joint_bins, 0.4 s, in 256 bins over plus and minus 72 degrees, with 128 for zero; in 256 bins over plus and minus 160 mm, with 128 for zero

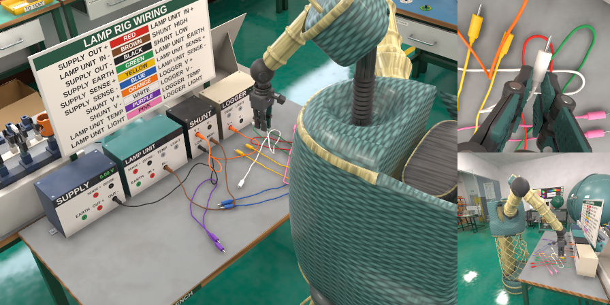R joints 135 53 9 114 -80 -41 41, 621 -464 872, 5 0 -100, -4 -100 0, 13. Torso joints 699. Base. Camera -321 911 2064, 50 -61 -62, -81 -58 -8

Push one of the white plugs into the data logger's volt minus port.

117 125 132 118 130 131 136 0 128 128 128 128
